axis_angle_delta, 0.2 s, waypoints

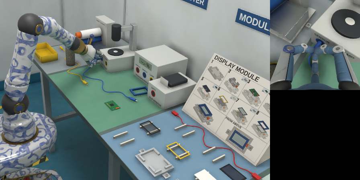R 566 265 46, 69 36 -63, 17 -93 -34, 2, tips 0 -11 132, 5 3 129, -9 6 133. Base. Camera -131 -1221 847, 47 72 -52, 86 -51 6

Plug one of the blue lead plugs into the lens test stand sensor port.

position: -0.2 -0.1 -0.1; rotation: -0.13 0.19 -0.97 0.2; gripper: 0.0; thumb: 0.0 0.4 -0.2; index: -0.2 -0.1 -0.1; middle: 0.7 -0.4 -0.4
base: 0.0 0.0 0.0
